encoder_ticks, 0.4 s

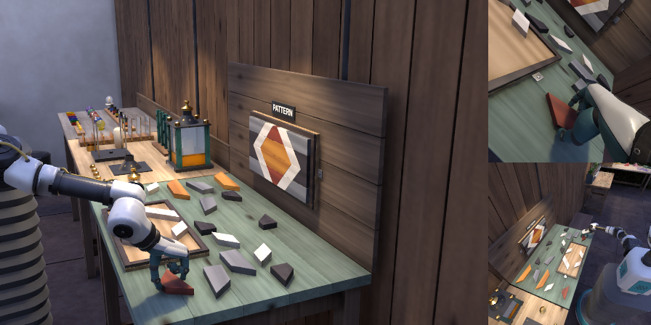R joints -4 63 63 95 -44 -47, 356 -647 23, 2 0 -100, 99 12 2, 33, tips 15 13 124, 15 79 125, 7 43 74, -10 40 66, -22 39 60. Torso joints 460. Base. Camera -41 -1665 622, 49 83 -27, 86 -52 -1
2004,2764,2762,3129,1548,1516,33,15,13,124,15,79,125,7,43,74,-10,40,66,-22,39,60,460,0,0,2048

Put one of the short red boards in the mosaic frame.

2004,2763,2762,3128,1549,1516,13,16,34,121,17,59,122,7,43,71,-10,40,63,-21,39,57,460,0,0,2048
